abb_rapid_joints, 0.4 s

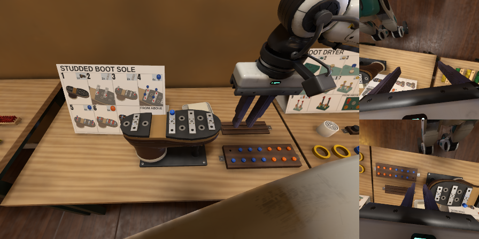R joints 97 69 -81 133 -78 99 -98, 321 -263 984, 1 0 -100, 29 96 1, 26. L joints -10 119 25 109 121 -93 29, 365 381 1088, 0 0 -100, 0 100 0, 128. Torso joints 346. Base. Head -18 52. Camera 141 -23 1308, 59 -19 -79, -31 -95 0
T_ROB_R: MoveAbsJ [96.6,69.2,-80.6,133.3,-78.0,99.1,-98.1], vmax, fine, tool0;
T_ROB_R: g_MoveTo 26.4;
T_ROB_L: MoveAbsJ [-9.8,118.7,25.4,108.8,121.3,-92.9,28.6], vmax, fine, tool0;
T_ROB_L: g_MoveTo 128.0;
Set_torso [345.6];
Set_base [0.0,0.0,0.0];
Set_head [-18.0,52.0];

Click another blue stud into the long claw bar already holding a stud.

T_ROB_R: MoveAbsJ [84.9,79.3,-86.5,138.4,-92.1,89.6,-104.3], vmax, fine, tool0;
T_ROB_L: MoveAbsJ [-9.9,118.8,25.4,108.8,121.2,-92.9,28.7], vmax, fine, tool0;
Set_head [-18.0,51.9];
